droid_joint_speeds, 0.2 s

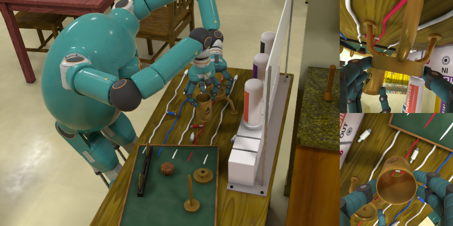R joints 116 60 -67 98 103 -100 -152, 498 -130 152, 0 1 -100, -78 -62 -1, 46, tips 0 -32 145, 12 31 147, -12 30 146. L joints -58 145 67 111 29 10 -17, 498 20 84, 28 -85 -45, 92 37 -14, 71, tips 0 43 147, 12 -40 149, -12 -51 147. Torso joints 409. Base. Camera 901 -1252 1046, -34 71 -62, 93 37 -9

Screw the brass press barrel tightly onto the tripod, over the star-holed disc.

[0.36, -0.62, -0.08, -0.43, 0.09, -0.08, -0.02, 0.75, 0.000, 0.000, 0.000, 0.000, 0.000, 0.000, 0.000, 0.000, 0.000, 0.02, 0.00, -0.01, 0.00, 0.00, 0.00, 0.01, 0.55, 0.000, 0.000, 0.000, 0.000, 0.000, 0.000, 0.000, 0.000, 0.000, -0.003, 0.000, 0.000, 0.00]
